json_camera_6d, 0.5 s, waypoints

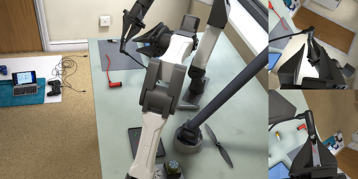R -38 -188 1100, -53 77 36, -84 -41 -35, 14. L 10 -159 1039, -77 -23 60, -29 -71 -65, 42. Camera 855, 6 -72 -69
{"right": {"position": [-0.038, -0.188, 1.100], "rotation": [0.120, 0.489, -0.864, -0.840, -0.413, -0.351], "gripper": 0.014}, "left": {"position": [0.010, -0.159, 1.039], "rotation": [-0.573, 0.668, -0.474, -0.289, -0.706, -0.646], "gripper": 0.042}}

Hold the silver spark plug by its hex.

{"right": {"position": [-0.038, -0.188, 1.100], "rotation": [0.120, 0.489, -0.864, -0.840, -0.413, -0.351], "gripper": 0.004}, "left": {"position": [-0.010, -0.159, 1.061], "rotation": [-0.575, 0.709, -0.407, -0.373, -0.671, -0.641], "gripper": 0.042}}
